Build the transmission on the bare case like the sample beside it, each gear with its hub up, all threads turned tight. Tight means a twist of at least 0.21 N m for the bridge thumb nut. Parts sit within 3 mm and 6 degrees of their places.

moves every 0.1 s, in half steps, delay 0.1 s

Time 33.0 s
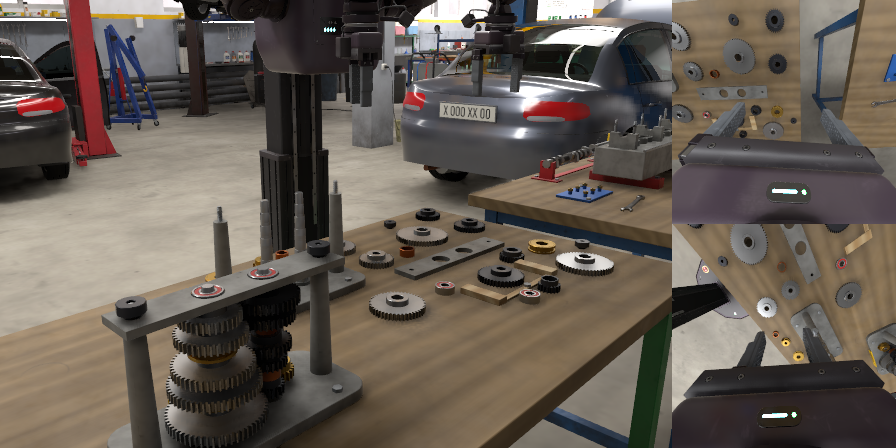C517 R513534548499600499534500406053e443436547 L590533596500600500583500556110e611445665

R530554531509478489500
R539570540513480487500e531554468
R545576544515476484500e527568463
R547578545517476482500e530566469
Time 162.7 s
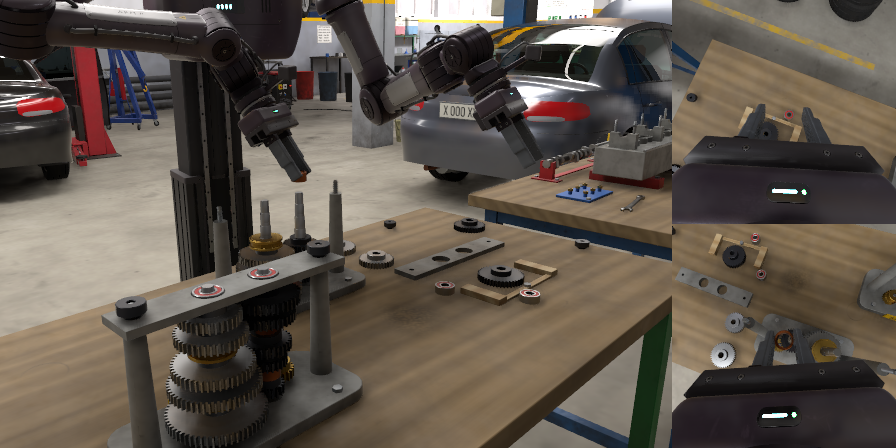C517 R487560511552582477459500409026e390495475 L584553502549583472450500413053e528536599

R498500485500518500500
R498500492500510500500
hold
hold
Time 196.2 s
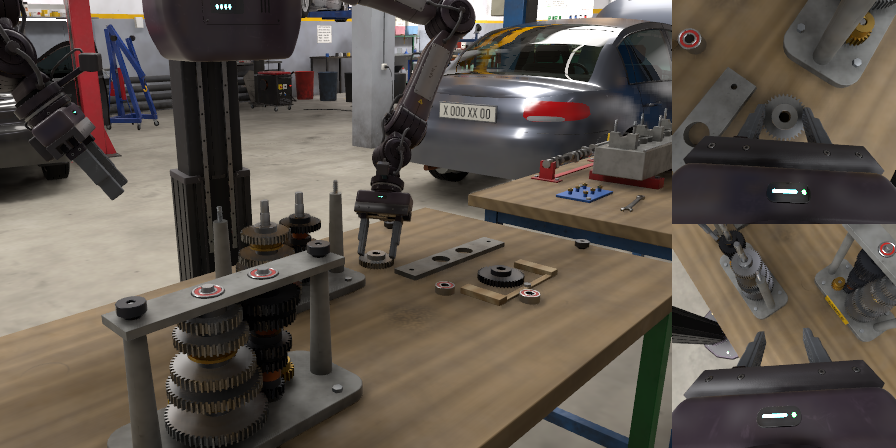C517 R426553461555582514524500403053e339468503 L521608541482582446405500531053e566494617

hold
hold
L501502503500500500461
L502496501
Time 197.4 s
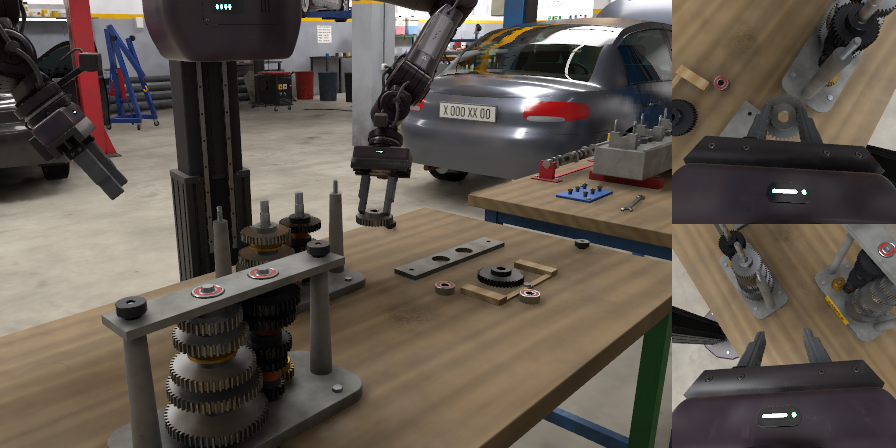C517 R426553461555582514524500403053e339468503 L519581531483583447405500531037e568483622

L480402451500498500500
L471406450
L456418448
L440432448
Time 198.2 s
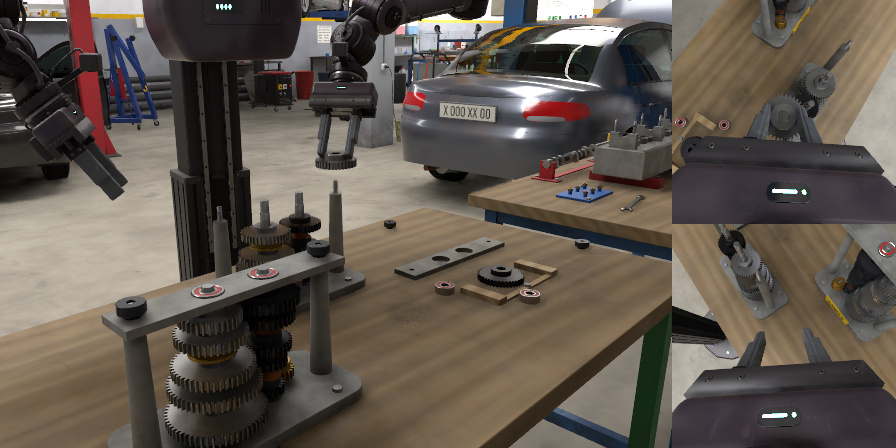C517 R426553460555582514524500403053e339468503 L498551509484583447404501529037e570481590

L408520454
L415518451500498500500
L435514456
L457508467
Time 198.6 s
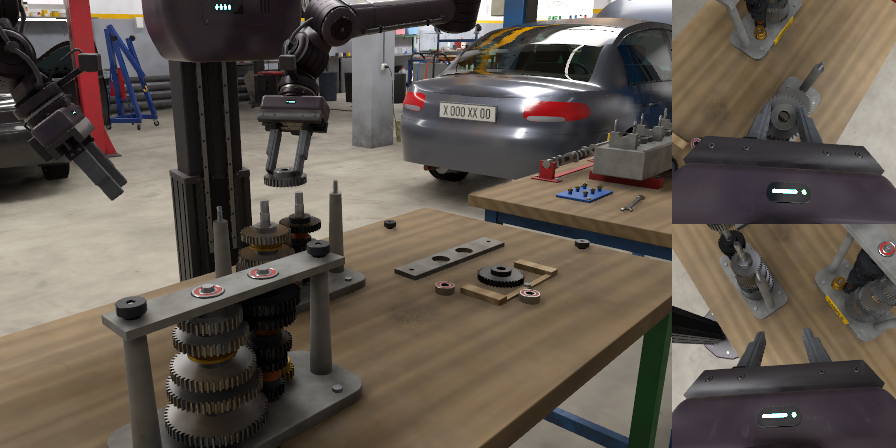C517 R426554460555582514524500403053e339468503 L475557496485583446404500528037e555489561

L480502486
hold
L501496505
hold
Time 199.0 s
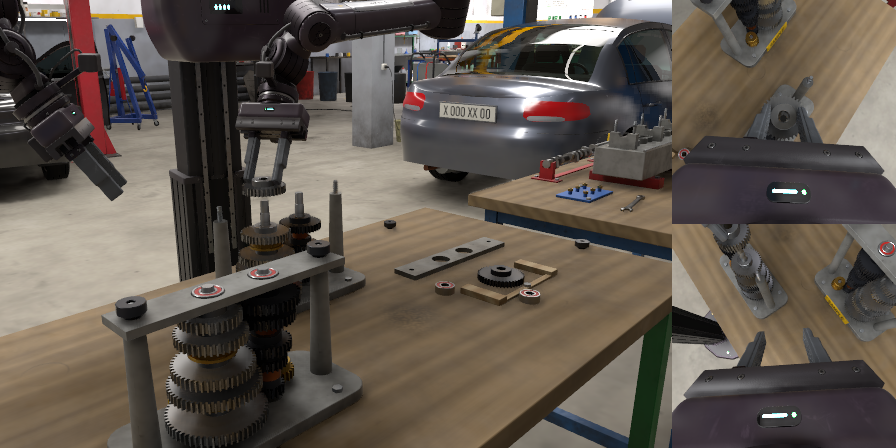C517 R426553460555582514524500403053e339468503 L471558493485583446404500528037e552490559

hold
hold
hold
hold
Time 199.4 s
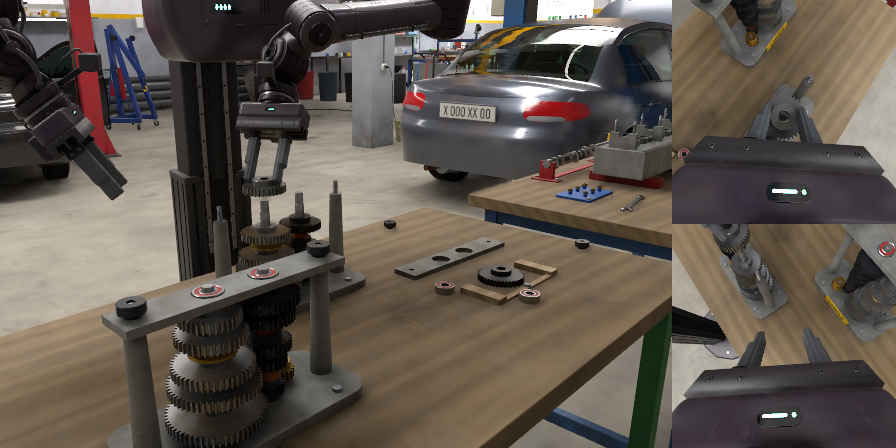C517 R426554460555582514524500403053e339468503 L471558493485583446404500528037e552490558

hold
hold
hold
L500512504
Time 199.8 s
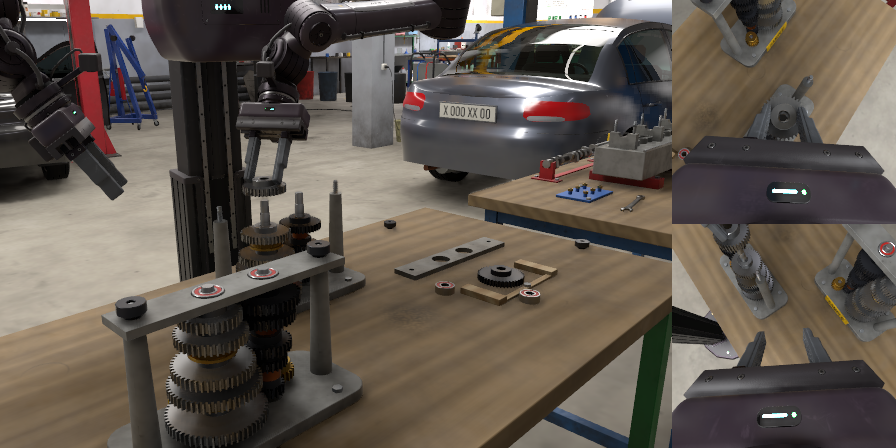C517 R426553460555582514524500403053e339468503 L471558493485583446404500528037e552490558

L500530504
L501538505
L501538505
L501530505
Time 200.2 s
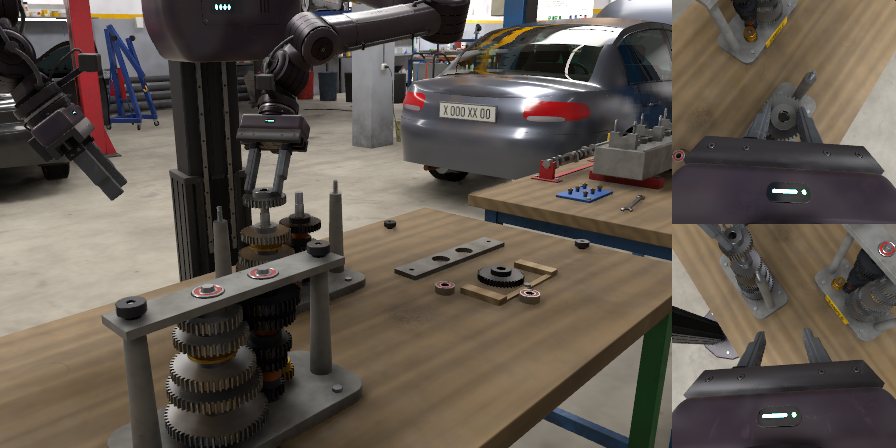C517 R426554460555582514524500403053e339468503 L471564493485583446404500528037e552493560

L501522503
L502520504
L502518504
L502510504
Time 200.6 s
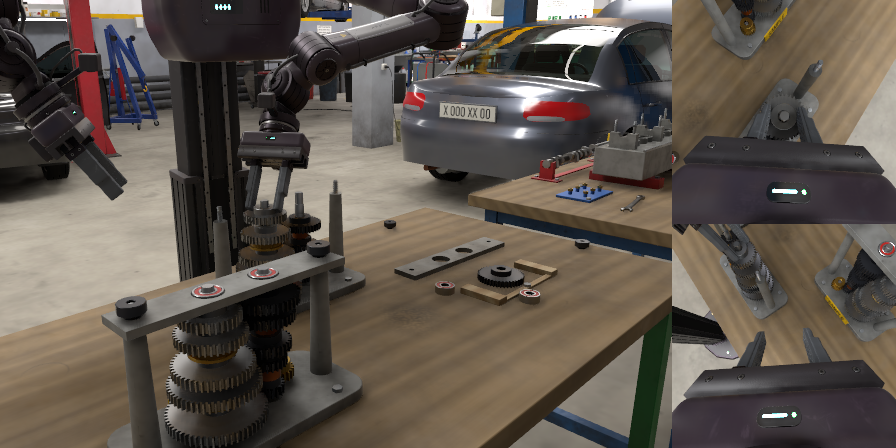C517 R426554460555582514524500403053e339468503 L471571493484583446404500528037e552495561

L502500504498498499500
hold
hold
L501498503500500500516
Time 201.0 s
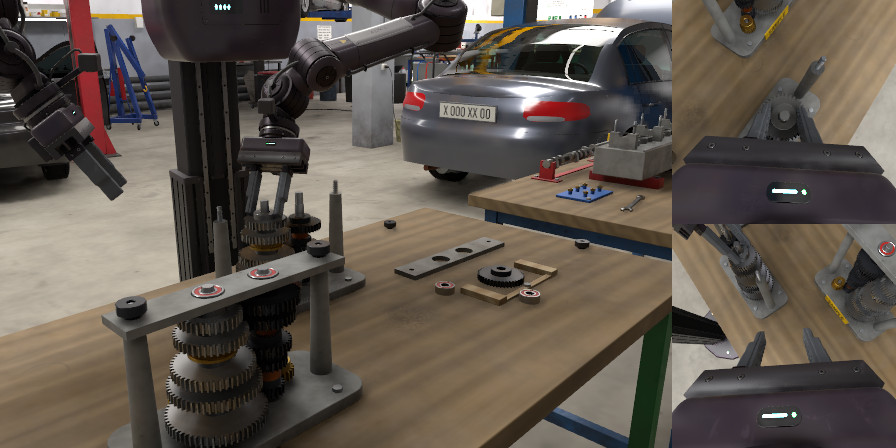C517 R426554460555582514524500403053e339468503 L471572493485583446404500527037e552496561

hold
hold
hold
hold
hold
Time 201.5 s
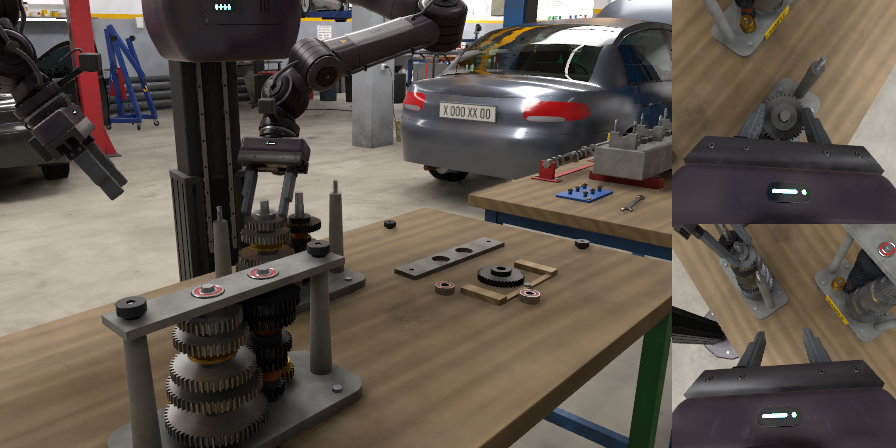C517 R426553460555582514524500403053e339468503 L471572493485583446404500527053e552496561

L502494504
L510476511
L520456517
L546446521
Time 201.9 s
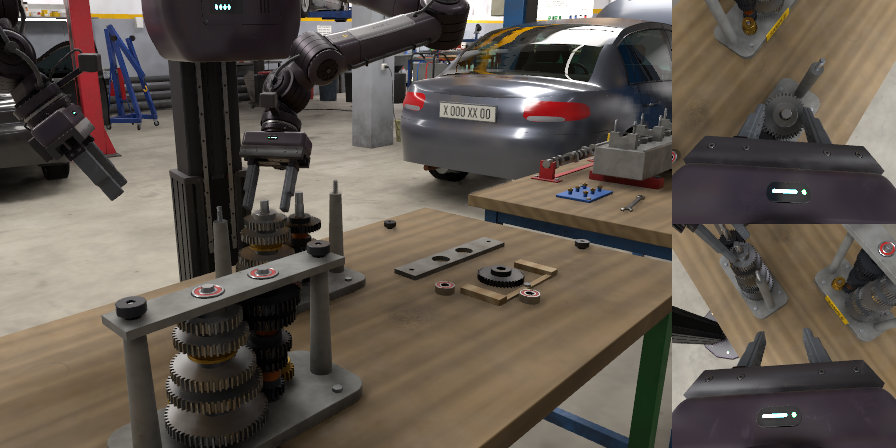C517 R426554460555582514524500403053e339468503 L473567494485583446404500527053e554494562

L571444522
L587448522500502500500
L592460522
L595480524
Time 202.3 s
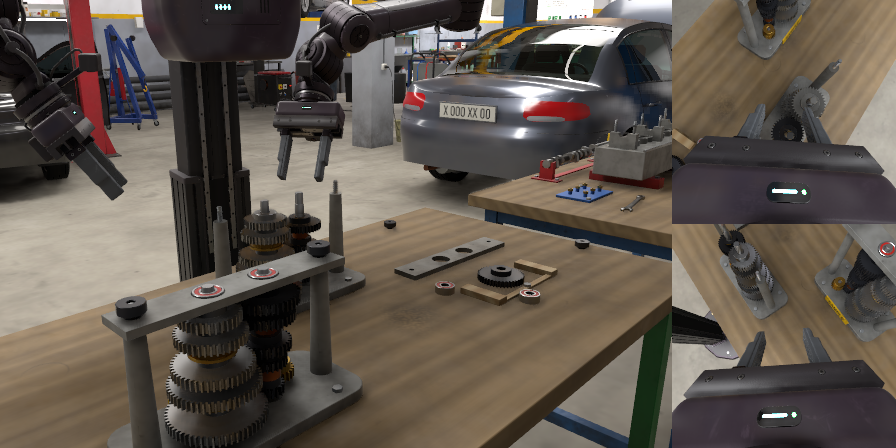C517 R426553460555582514524500403053e339468503 L491556499485583446404500528053e565485577

L597500525e533472589
L596518523500502500500
L594528522
L593540523
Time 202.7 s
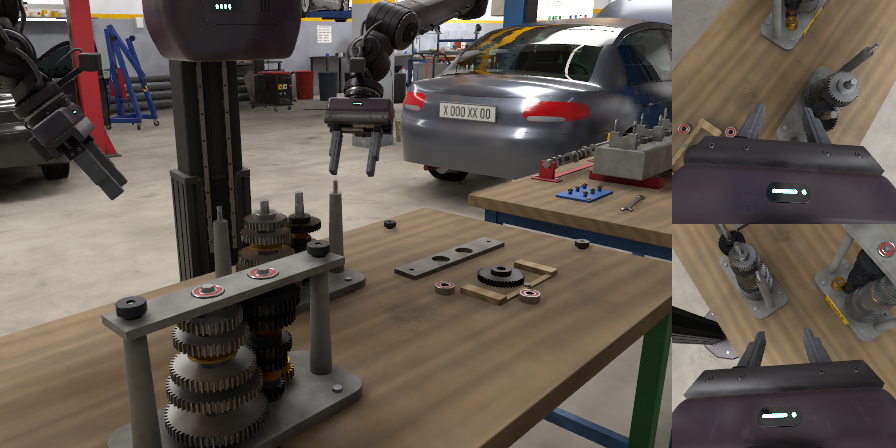C517 R426553460555582514524500403053e339468503 L510558503484583446404500529053e570481593

L590544521499500502500
L589548523
L589550523500502500500
L587550522
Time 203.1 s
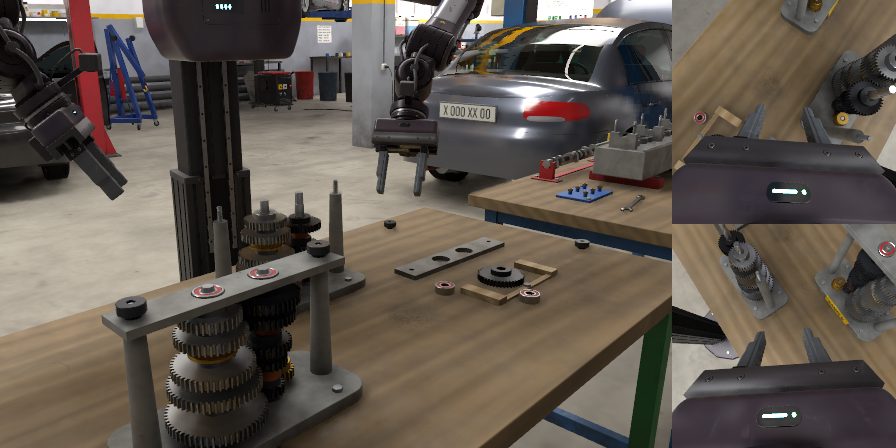C517 R426553460555582514524500403053e339468503 L533570508483583446405500530053e571481609

L585550521
L585550521
L587550522
L587548522
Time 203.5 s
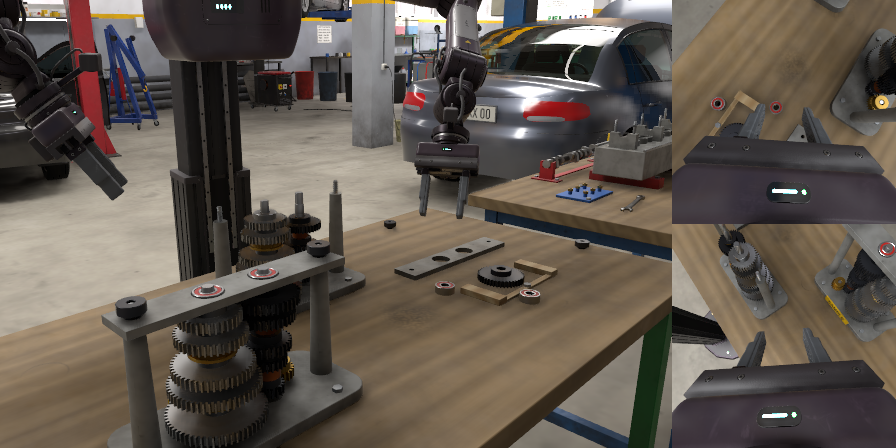C517 R426553460555582514524500403053e339468503 L552582512483583446405500530053e570482613

L585548521500502500500e500506488
L584548520e500510481
L582546519e498514480
L564538517
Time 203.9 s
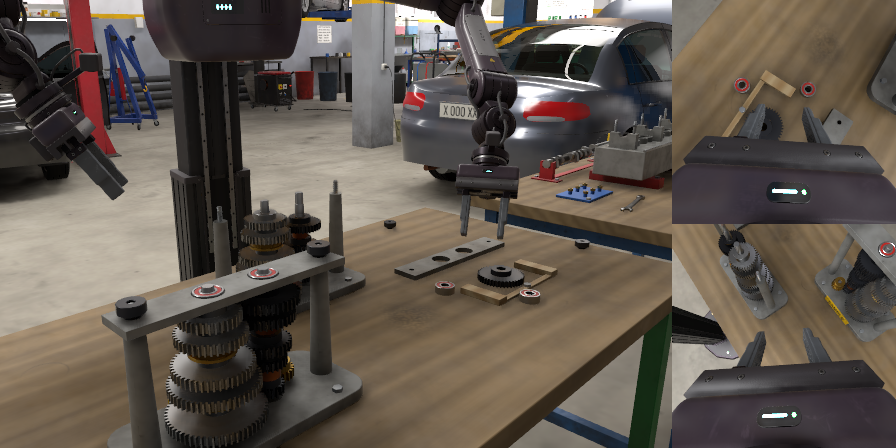C517 R426553461555582514524500403053e339468503 L571593517482583447405499531053e570485610

L545524511
L521512508
hold
L499498502
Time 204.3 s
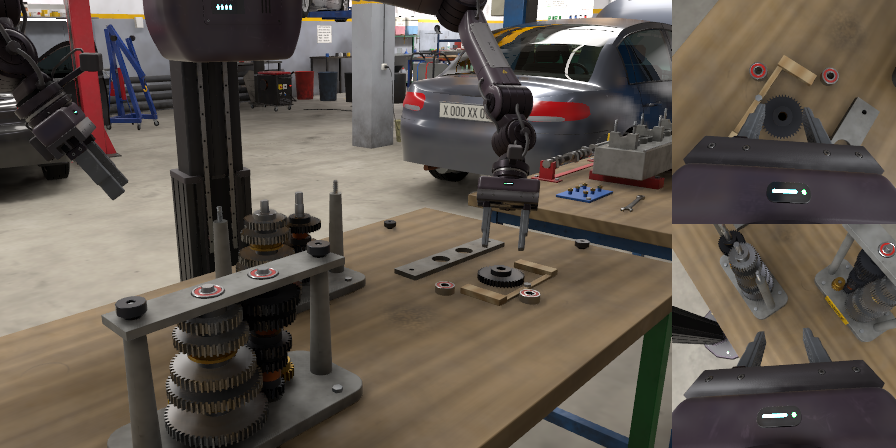C517 R426553461555582514524500403053e339468503 L578596518482583447405499531053e570486608

hold
L500502500
L498516499
L498530499
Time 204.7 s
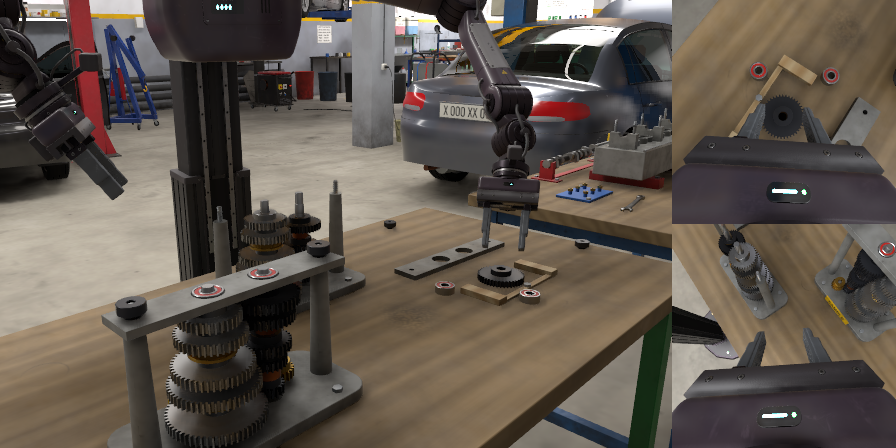C517 R426553461555582514524500403053e339468503 L578597518482583447405500531053e570486608

L498538499
L499540502
L499534502
L499522502
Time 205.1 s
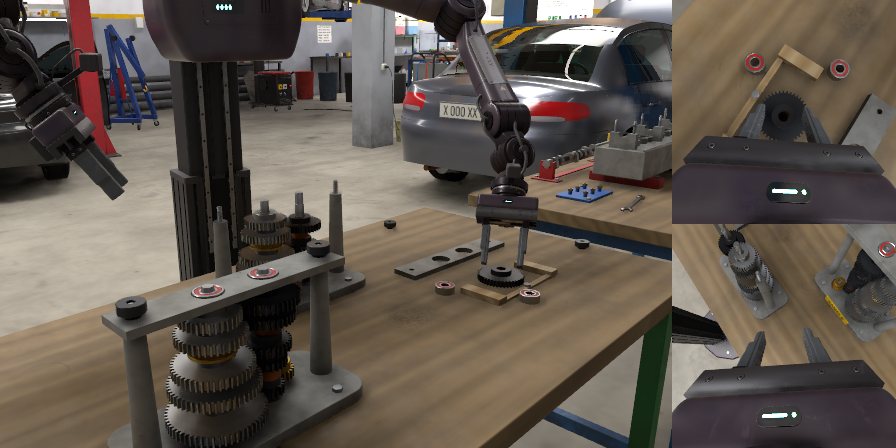C517 R426553460555582514524500403053e339468503 L577606517482583447405499531053e568492603

L499510502
L499502502
hold
hold
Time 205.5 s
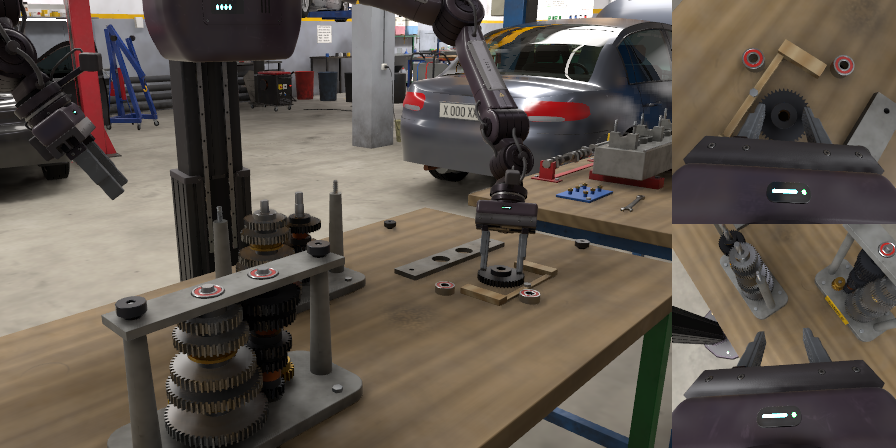C517 R426553461555582514524500403053e339468503 L577608517483583446405500531053e568493602

L499500502500502500460
L499500502500502500460
L499500502500500500460
hold
L499500502500500500462
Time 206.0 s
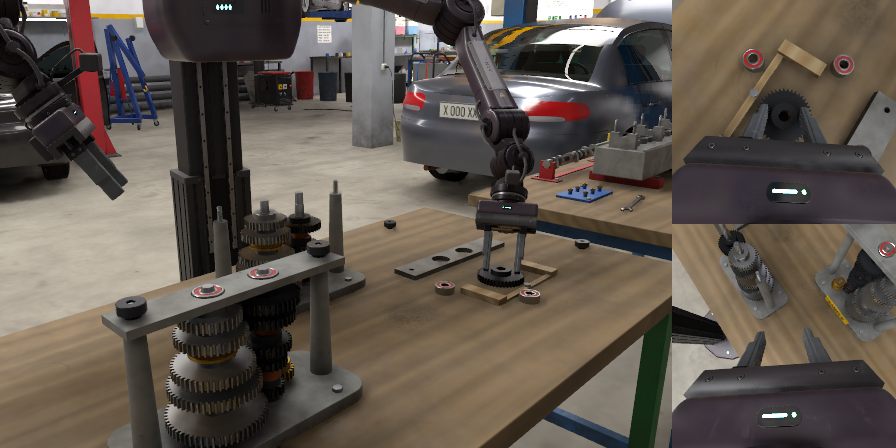C517 R426553460555582514524500403053e339468503 L577608517482583447405500531037e568493602

hold
L499496502
L495476501
L487452499
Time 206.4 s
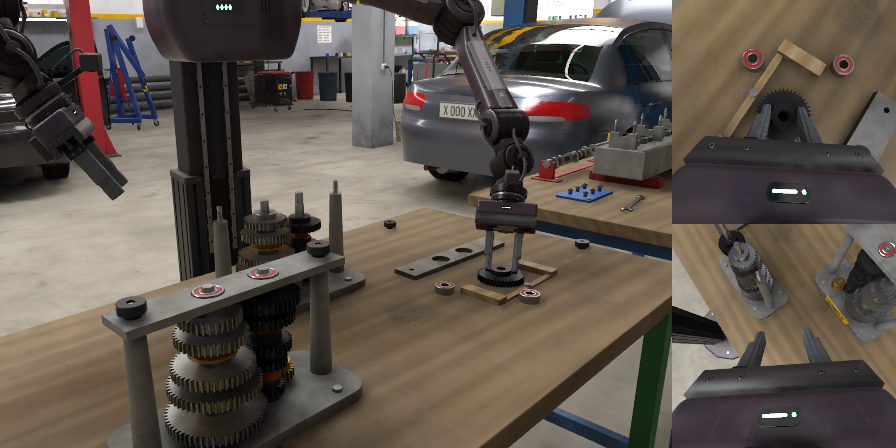C517 R426554460555582514524500403053e339469503 L577608518482583447405500532037e568493602

L465432493
L438428495
L422430493497498501500
L419436491
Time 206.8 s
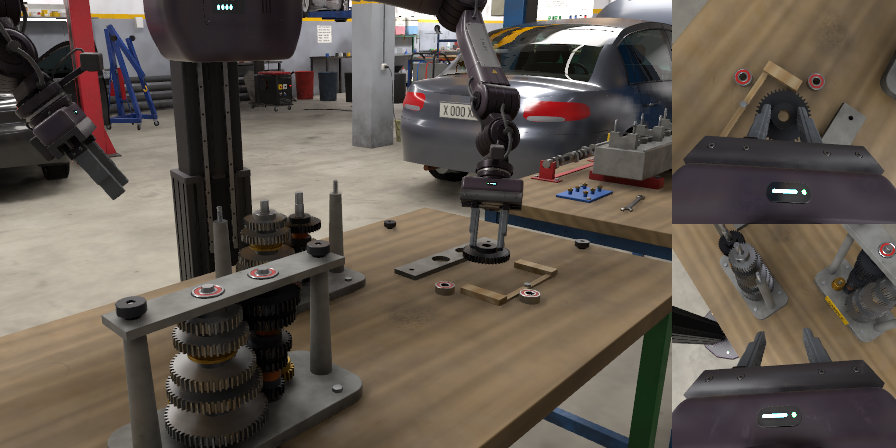C517 R426553461555582514524500403053e339468504 L565592516483583446405500531037e570485611

L417440490
L417442490500500500500
L416442492
L416442492
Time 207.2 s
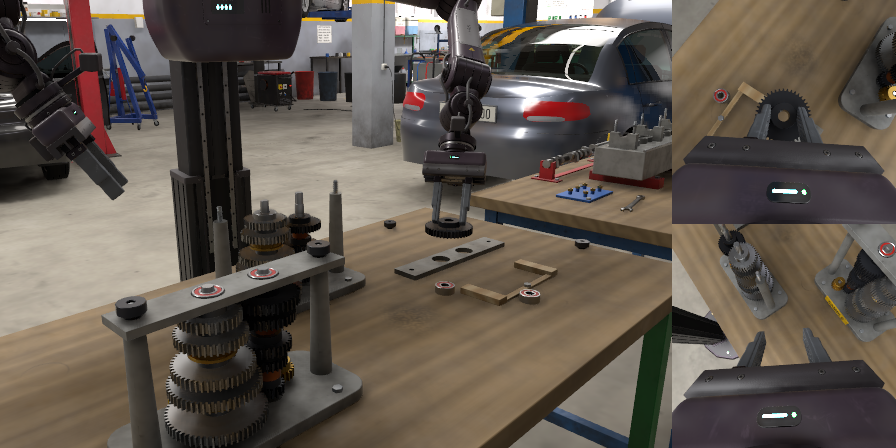C517 R426553460555582514524500403053e339468503 L549581514484583446405501530037e570482614

L415442494499498502500e503488488
L416442492
L415444491
L412448491
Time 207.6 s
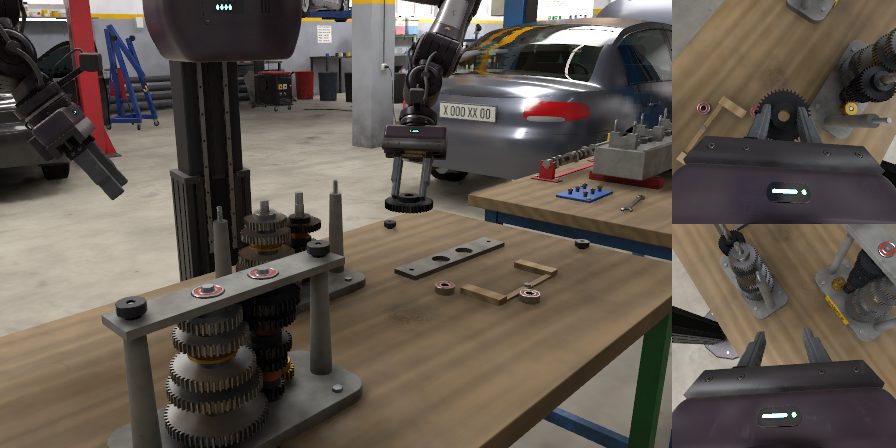C517 R426553461555582514524500403053e339468503 L528568512484583446404500529037e571480611

L412452491
L409458492500498500500
L406464490
L405472492
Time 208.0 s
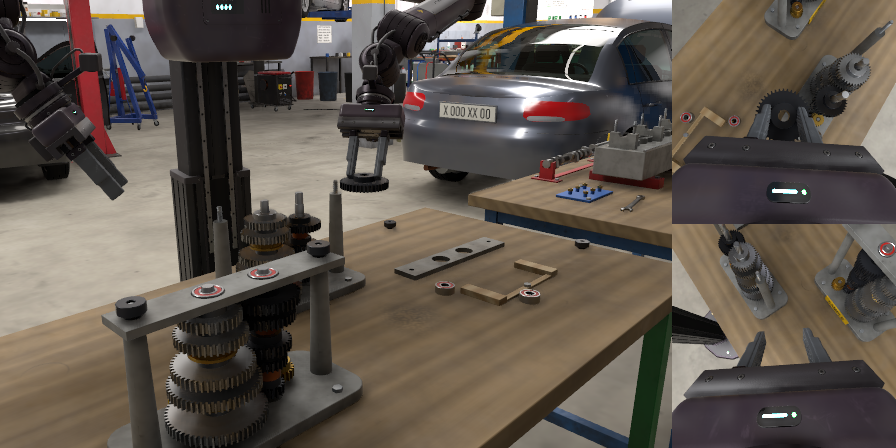C517 R426553460555582514524500403053e339468503 L508559509485583446404500528037e571482599

L405482492e482516410
L406492493499500502500e474518407
L427498494e473518425
L450502498
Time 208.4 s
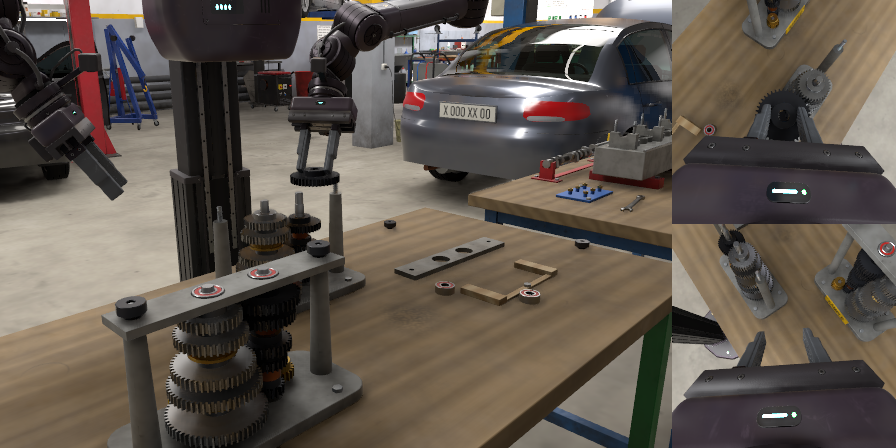C517 R426554460555582514524500403053e339468503 L488558507485583446404500528037e566486580

L476500502
hold
hold
hold
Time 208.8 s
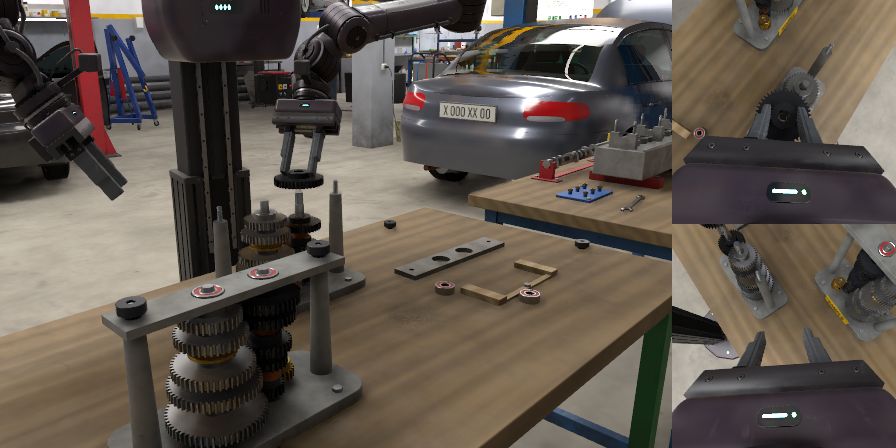C517 R426553461555582514524500403053e339468503 L485558506484583446404500528037e564487577

L500496504500498500500
hold
L499504502
L501520503
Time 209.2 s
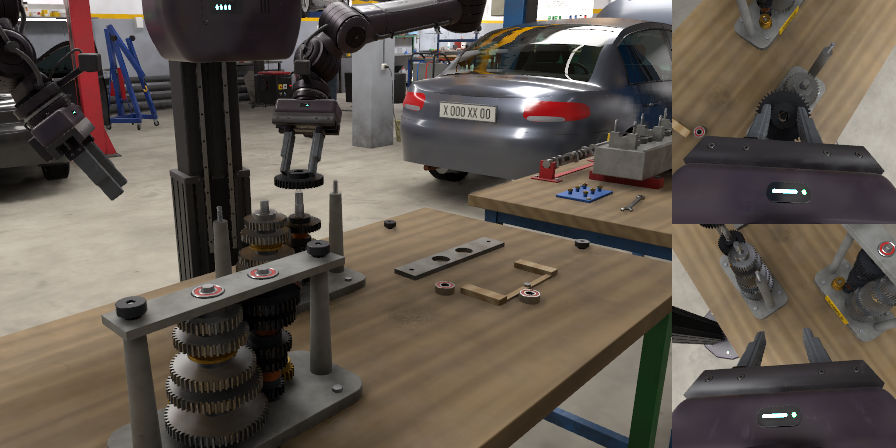C517 R426554460555582514524500403053e339468503 L485559506485583446404500527037e564488576

L501534505
L502538504
L500534504
L501524503
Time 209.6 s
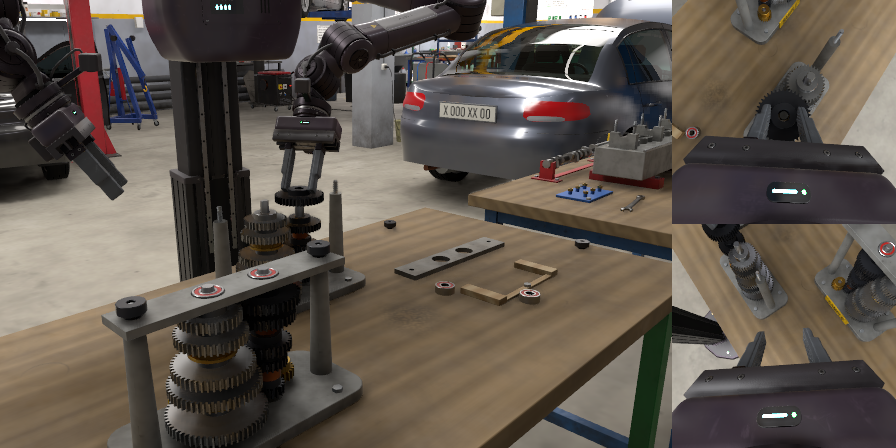C517 R426553460555582514524500403053e339468503 L485566506485583446404500527037e564491578

L501520505
L501518505
L501512505
L502504504
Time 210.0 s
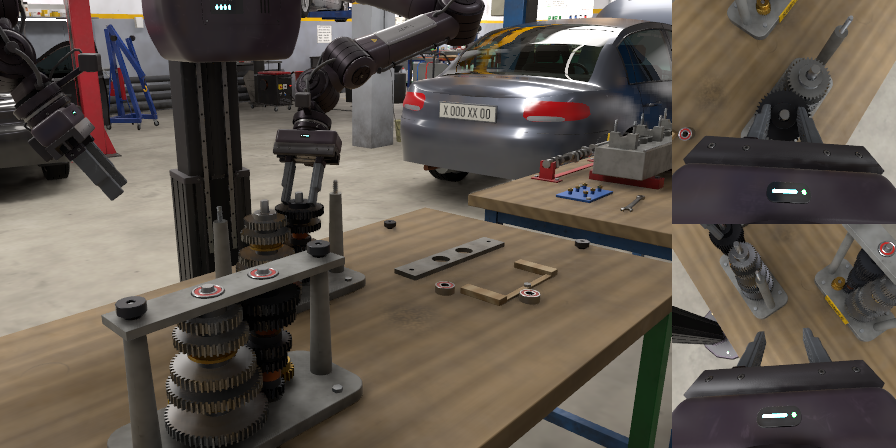C517 R426554460555582514524500403053e339468503 L485572506485583446404500527037e563493579

hold
hold
L501498503498500499514
hold
hold
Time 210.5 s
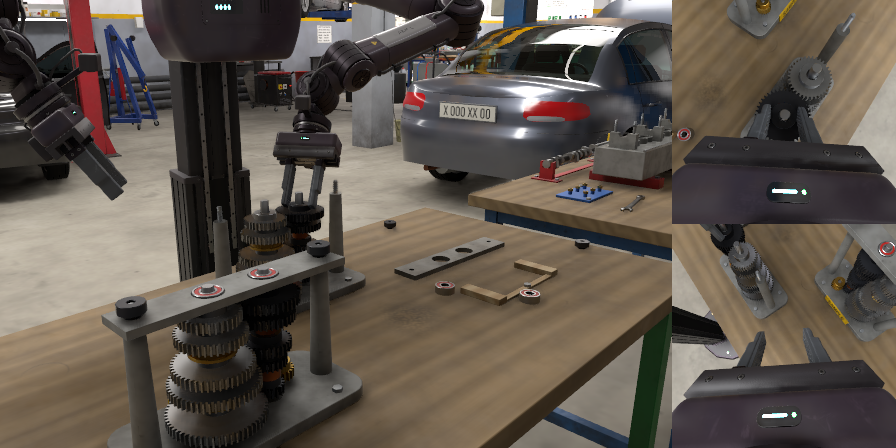C517 R426553460555582514524500403053e339468503 L485572506485583446404500527037e563494579

hold
hold
hold
L502496504
L511476509503502499500
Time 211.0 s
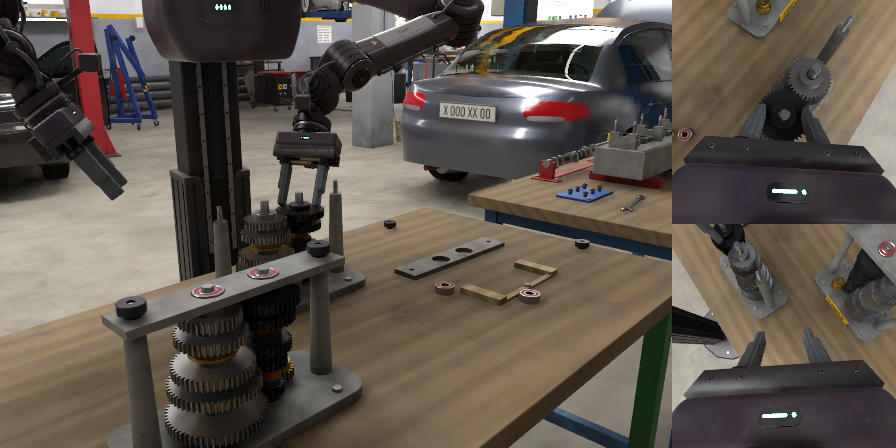C517 R426554460555582514524500403053e339469503 L485572506485583446404500527051e563494579

L522454513505506499500
L550448509511512493500
L579458501519518488500
L594490498522522487500e514450511
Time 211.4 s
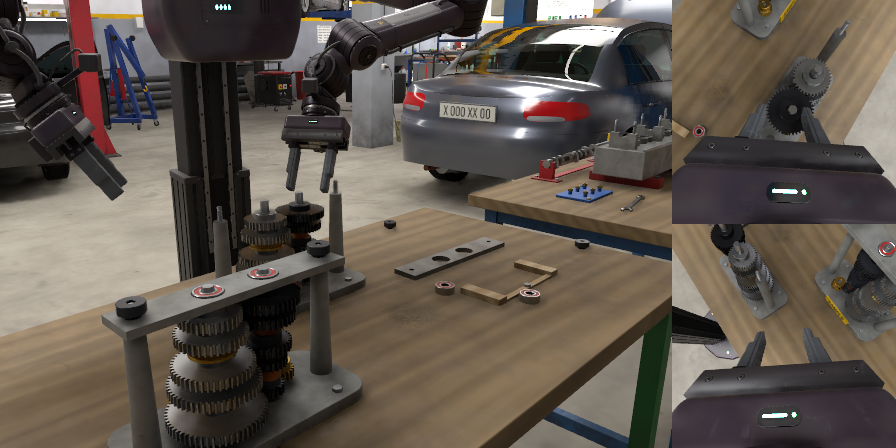C517 R426553461555582514524500403053e339469503 L493563508485586452406502534051e567484582

L597524498523524486500e509468505
L594548498523524486500e501486494
L589560500522522487500
L583566498519520488500
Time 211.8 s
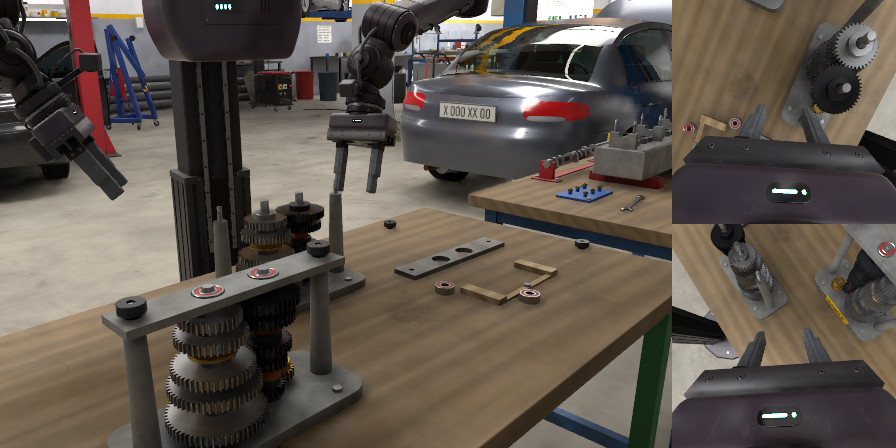C517 R426554460555582514524500403053e339468503 L514570507487595471414504551051e568480582

L580570499517520487500
L582570500517520487500
L582570500519520488500
L580568499519518488500
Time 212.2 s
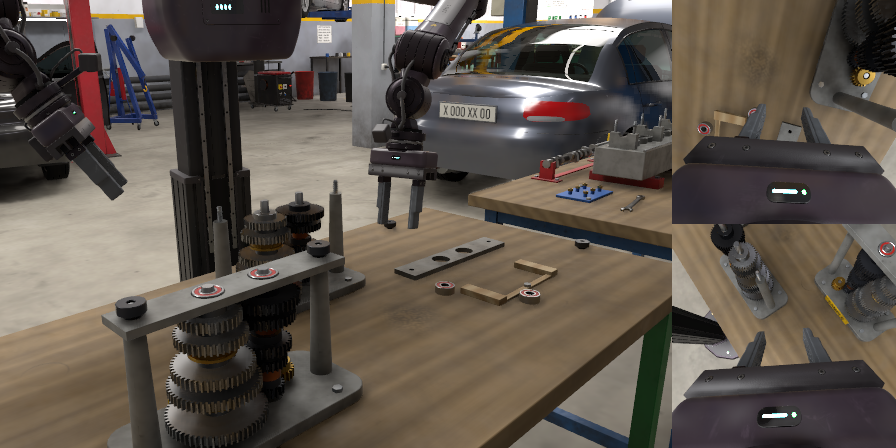C517 R426553460555582514524500403053e339468503 L532585506493599486423503564051e564483574

L578564498516518489500
L564550499512516491500
L544536501509510493500
L521518503505504496500
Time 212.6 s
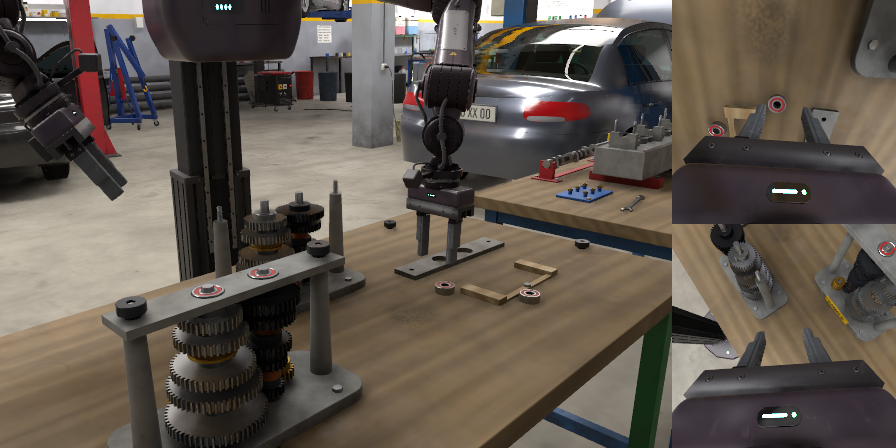C517 R426554460555582514524500403053e339468504 L546598505498600498432500573051e560486567

hold
hold
L502498501
hold
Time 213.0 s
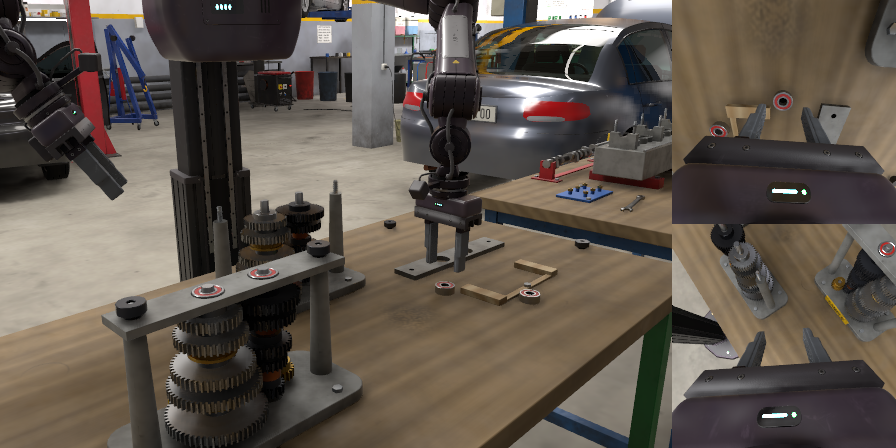C517 R426553460555582514524500403053e339468504 L549600505500600500433500575051e558487565

L501508503
L501522503
L501534503
L501540503
